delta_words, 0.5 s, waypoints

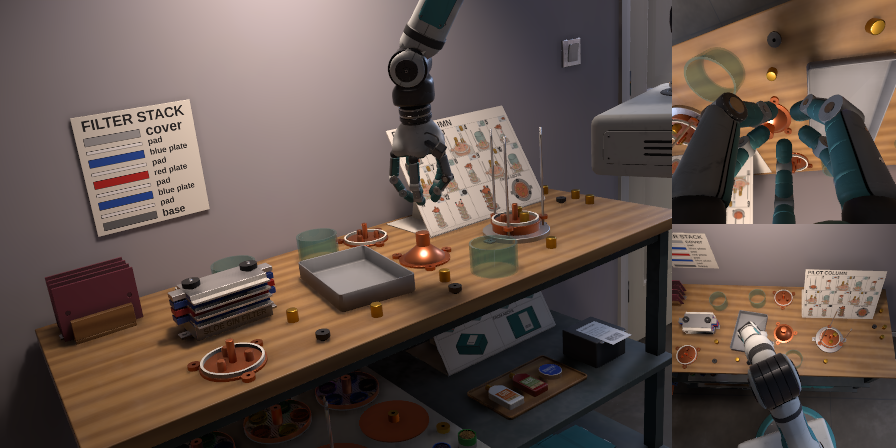R 135 313 1211, 4 99 16, -78 -7 62, 32, tips 0 -24 146, 22 -7 146, 14 19 147, -14 19 146, -22 -7 147. Base. Camera 515, -3 28 96, 99 12 0

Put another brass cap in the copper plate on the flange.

R left 123 down 93 near 122 tipaway 5 cw 25 tipleft 4t500500500i500500500m499499499r501499500l500500500
